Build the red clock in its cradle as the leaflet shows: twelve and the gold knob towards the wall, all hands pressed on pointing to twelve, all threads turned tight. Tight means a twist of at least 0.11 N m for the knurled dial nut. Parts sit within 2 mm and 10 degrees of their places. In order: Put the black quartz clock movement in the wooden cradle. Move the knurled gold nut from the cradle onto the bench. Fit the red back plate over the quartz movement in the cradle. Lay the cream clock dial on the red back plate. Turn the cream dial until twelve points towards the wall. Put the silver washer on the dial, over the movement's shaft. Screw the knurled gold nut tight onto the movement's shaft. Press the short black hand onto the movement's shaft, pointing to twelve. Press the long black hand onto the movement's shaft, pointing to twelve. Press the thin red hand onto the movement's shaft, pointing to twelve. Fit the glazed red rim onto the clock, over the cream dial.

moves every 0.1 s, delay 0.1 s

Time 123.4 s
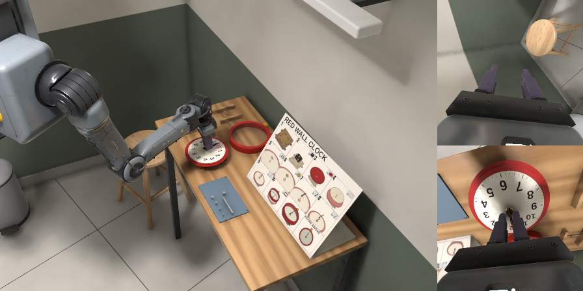C543 R488806581512599506459500591014e424758508 L358790637542557570453580463050e286752522

hold
hold
R500492501
R502485502500499500536
R509487505501499498500
R516494510503498497500
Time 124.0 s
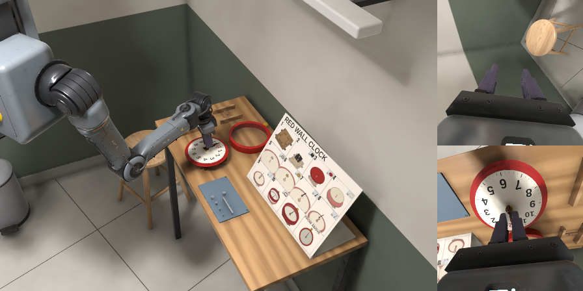C543 R488802581512599506458500591014e425757509 L357790637542557570453580463050e286752522

R527498517504496495500
R537498523504495493500
R544500528505494491500
R546503529506494490500
R546507529506494490500
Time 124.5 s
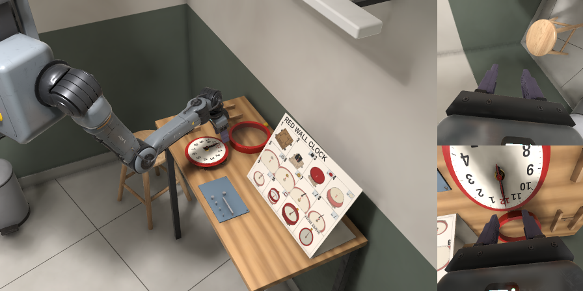C543 R505801592522597514452499587050e435753514 L358790637542557570453580463050e286752522

R544508527505494490500
R536509523504495492500
R527511517504496494500
R517515511
R510518506501499498500
